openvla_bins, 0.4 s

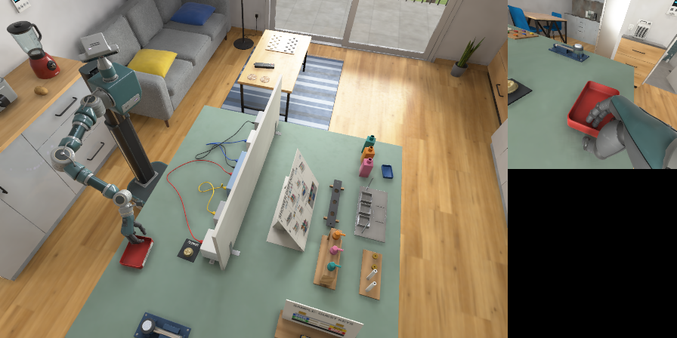R -558 339 1513, 41 62 67, -21 78 -59, 25, tips 15 27 124, 24 67 126, 6 67 125, -10 40 66, -22 39 60. Base. Camera 2289, -1 -60 -80

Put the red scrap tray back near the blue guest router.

128 128 128 128 128 128 27 128 132 128 128 122 128 128 123 128 128 128 128 128 128 128 128 128 128
